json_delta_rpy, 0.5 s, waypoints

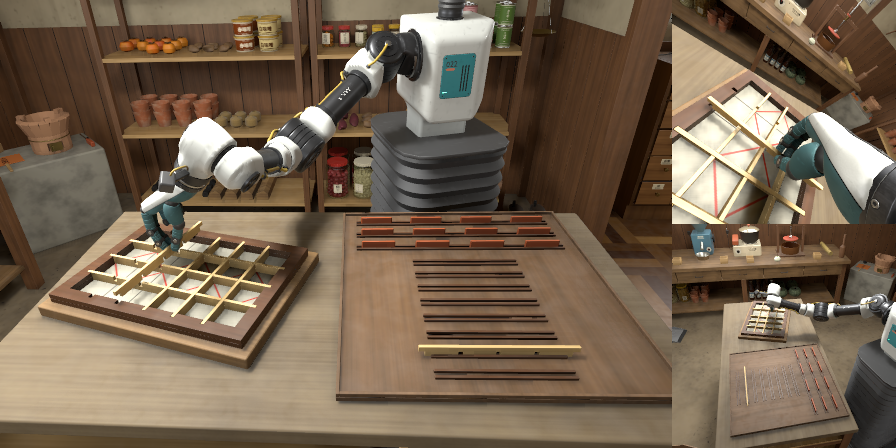R 400 -712 72, 3 1 -100, -45 -89 -2, 1, tips 16 40 124, 21 57 125, 4 55 123, -9 38 59, -21 38 55. Base. Camera 1192 -557 531, -85 17 -50, 22 98 -3

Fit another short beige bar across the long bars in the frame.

{"arm": {"position": {"x": -6.0, "y": -10.5, "z": 0.8}, "rotation": {"roll": 0.1, "pitch": 0.1, "yaw": -2.5}, "grip": 0.00, "thumb": {"thumb_x": 1.4, "thumb_y": 18.9, "thumb_z": -7.6}, "index": {"index_x": -0.5, "index_y": -8.9, "index_z": -3.3}, "middle": {"middle_x": 0.4, "middle_y": -8.1, "middle_z": -4.2}, "ring": {"ring_x": -0.1, "ring_y": 0.0, "ring_z": 0.1}, "little": {"little_x": 0.6, "little_y": 0.4, "little_z": 0.2}}, "base": {"forward": -0.1, "left": -0.2, "turn_left": 0.0}}
